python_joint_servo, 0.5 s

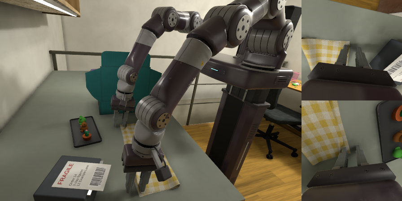R joints -24 79 0 70 -8 25 123, 539 13 22, 13 0 -99, 99 -2 13, 28. L joints 18 56 51 35 4 31 -112, 536 334 21, 13 1 -99, 99 -2 13, 28. Torso joints 785. Base. Camera 624 631 413, -31 -86 -40, -95 30 9
right.servo_j([-0.423, 1.371, 0.004, 1.213, -0.140, 0.434, 2.138])
right.gripper.move(0.028)
left.servo_j([0.310, 0.981, 0.889, 0.610, 0.061, 0.533, -1.950])
left.gripper.move(0.028)
torso.move(0.785)
base.move(0.000, 0.000, 0.000)

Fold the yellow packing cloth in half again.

right.servo_j([-0.435, 1.017, 0.049, 1.527, -0.140, 0.417, 2.012])
right.gripper.move(0.031)
left.servo_j([0.309, 0.899, 0.930, 0.654, 0.077, 0.509, -1.963])
